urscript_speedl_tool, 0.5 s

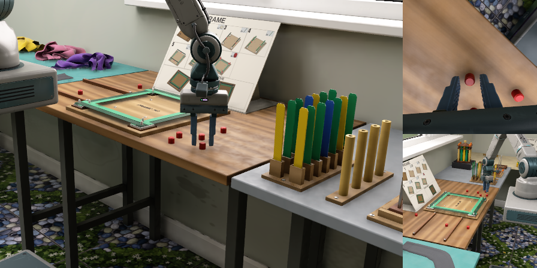R 16 400 1186, 0 100 0, -100 0 -1, 30. Base. Camera 422, 1 31 95, 100 -3 0

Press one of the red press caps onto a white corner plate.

speedl(in_tool([0.000, -0.001, 0.009, 0.00, 0.00, 0.00]), a=5)
rq_move(255)
set_base([0.000, 0.000, 0.000])
